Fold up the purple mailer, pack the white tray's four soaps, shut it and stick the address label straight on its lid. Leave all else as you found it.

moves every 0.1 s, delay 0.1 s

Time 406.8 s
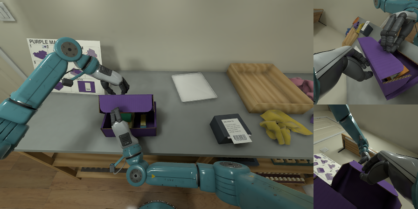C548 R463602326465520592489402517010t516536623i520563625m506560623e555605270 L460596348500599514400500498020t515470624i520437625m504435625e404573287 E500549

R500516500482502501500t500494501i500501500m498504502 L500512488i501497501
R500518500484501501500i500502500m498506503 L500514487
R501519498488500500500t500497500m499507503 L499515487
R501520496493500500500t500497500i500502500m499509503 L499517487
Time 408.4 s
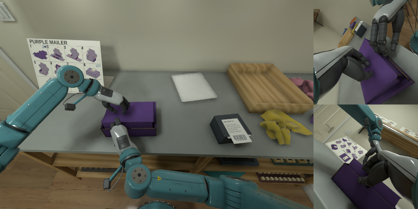C548 R463615316468570564471428564027t516525625i521567625m504567625e558609262 L460611337500599515400501498020t515470624i522435625m504435625e398581277 E500549

R508498502492488489500t500499500i500503500m500511502 L500509500
R508498500492488489500m500496499 L499507500i500498501
R508499499492488489500t500498500i500502500m500492498 L500507499
R508499499492489490500 L500507499i499499501
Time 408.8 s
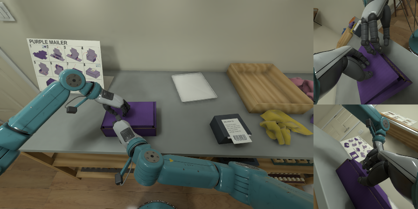C549 R467614315470581550450442564034t515525624i521569625m504577627e565605269 L460614336500599514400500498021t515470624i522434626m504435625e398582276 E500549

R508499499492489490500t500497500i500502500 L500508500
R507498499492489490500 L500508500i499499500
R507499499492489490500e510478525 L500507500
R505499499494492493500e507483518 L500505500
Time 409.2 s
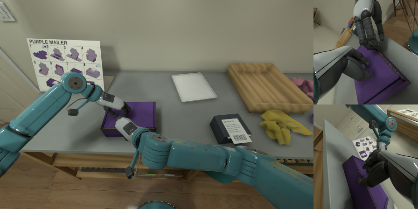C549 R470614314476590537433457560034t515522624i521571625m504572626e570599278 L460617336500599514400500498021t515471624i521435626m504435625e398583275 E500549

Li499500500
R500500500 Li499500500
Li500501500
Li501500500
R508499501501500502500t500501500i500499500m500499500 L499497501
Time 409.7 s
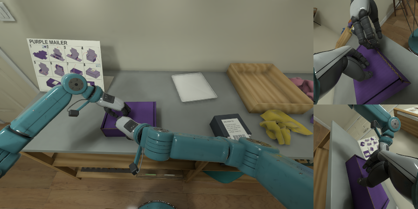C549 R471614314478592532428463558035t515522624i521572625m504572626e571594283 L460617336500599514400500498021t515471624i520435626m504435625e398584274 E500549

R528498501505502506500 L498485502i501500500
R547497502508504511500t500502500 L495477508501497500500t500501500m500499500
R555496502509504513500t500509498i500495499m501497499 L487482520501491499500
R556496503509504513500t500503500i500497500m500497500e561497461 L478491532501485499500t500503500i499498499m500498500
